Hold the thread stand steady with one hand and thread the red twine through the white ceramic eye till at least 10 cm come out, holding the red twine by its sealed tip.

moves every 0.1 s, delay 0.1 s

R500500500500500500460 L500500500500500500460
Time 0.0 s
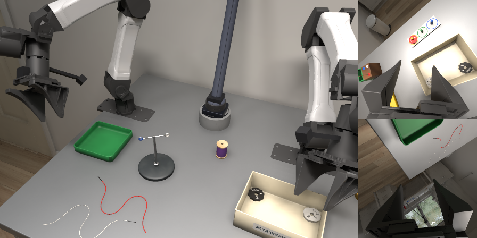C538 R414634414507571430577451459075 L561634347472581448464542584075

R502501498501498501460 L498498501500503497460
R505502496502494503460 L494496502500507493460
R510505492504487506465 L488491502500515487471
R516507488507481509500 L482486503499522480500
R520509486509477511500 L478483503499527476500
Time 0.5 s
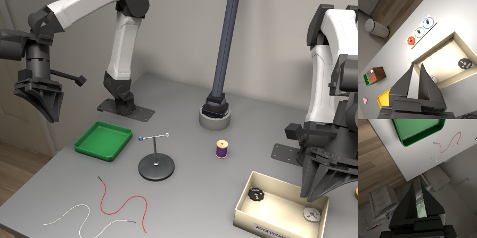C538 R418635412513575435585458468016 L557631347476585452486546588018

R522510486509475512500 L476483504498529474500
R522510486509473513500 L475486505498530473500
R522509486509473513500 L475489505497531473500
R522509485510473513500 L475491505496531473500
R522510484510473513500 L475492505496531473500
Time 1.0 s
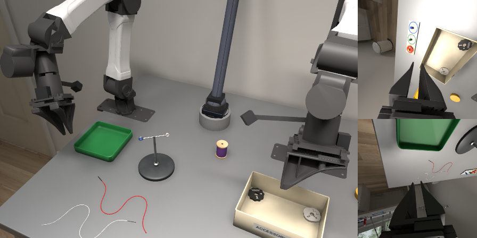C538 R427639406520585452597477500016 L547625349490590457541543580018

R521510485510474513500 L474493507495531474500
R521510486509474513500 L473494508495531474500
R522513485509474512500 L473495510494531474500
R524517482509475511500 L472496510493531474500
R526522481509477511500 L472496511493531474500
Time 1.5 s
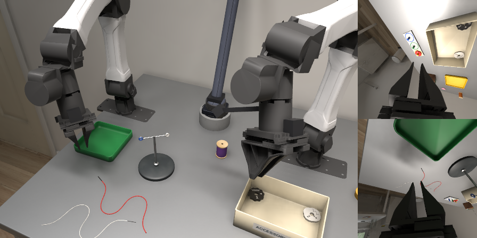C538 R438645397517596476590494542016 L533622353505586449591517538018

R526527480508479510500 L471496511492530475500
R523527482506482509500 L470496514491530475500
R518521486504487506500 L469497517490530475500
R512514492503492504500 L467497521489530474500
R506507496 L465498524488530474500
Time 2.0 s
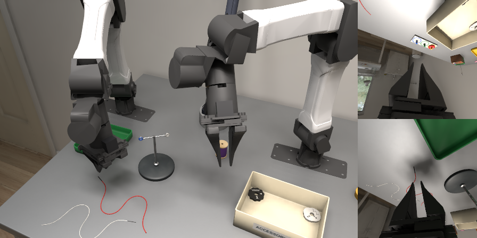C538 R448656390510599489577500564016 L519620360509573432597480491018

L465498526487530474500
L466499526487530475500
L466500528486529475500
L466500533484529476500
L466501539483528476500
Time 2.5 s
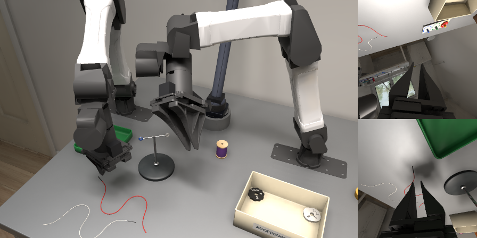C538 R448656390509599490576499565016 L502620373497554416568439459018

L467501544482528477500
L469502547481526478500
L473502548481525480500
L476504548482522482500
L478506548482520484500
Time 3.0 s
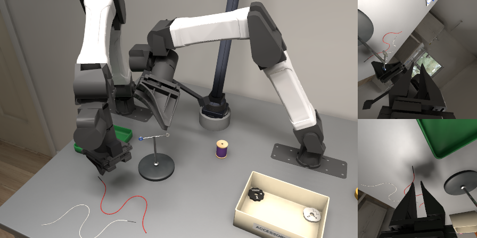C538 R448656390509599490576499565016 L488621395475532409525411462018

L482507542484517487500
L487506532488513490500
L493502519493508494500
L497501509
hold
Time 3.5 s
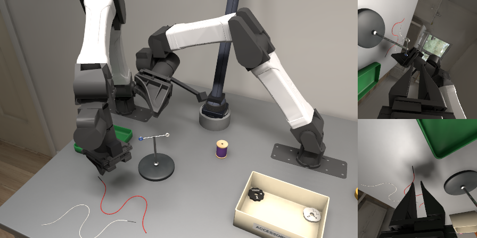C538 R448656390509599490576499565016 L482623408461522410506404474018

L500500501
hold
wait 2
R498503499500501500497 L499503498499500500500
R496506500501503500500 L498507495499500499500
R494511501503505501500 L497512491499501498500
